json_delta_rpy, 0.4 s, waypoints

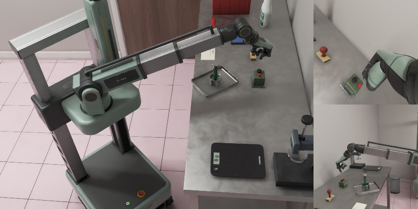R 431 727 151, 0 0 -100, 47 89 0, 0, tips 21 44 81, 17 49 125, 6 44 74, -10 41 66. Camera 1296 -431 1284, -60 37 -71, 61 79 -10

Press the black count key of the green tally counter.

{"arm": {"position": {"x": -0.6, "y": 0.5, "z": 34.0}, "rotation": {"roll": -0.1, "pitch": 0.0, "yaw": 0.0}, "thumb": {"thumb_x": -0.2, "thumb_y": 0.1, "thumb_z": 0.7}, "index": {"index_x": 0.0, "index_y": -2.5, "index_z": -1.0}, "middle": {"middle_x": 0.3, "middle_y": 0.1, "middle_z": -0.1}, "ring": {"ring_x": 0.0, "ring_y": 0.0, "ring_z": -0.1}}}
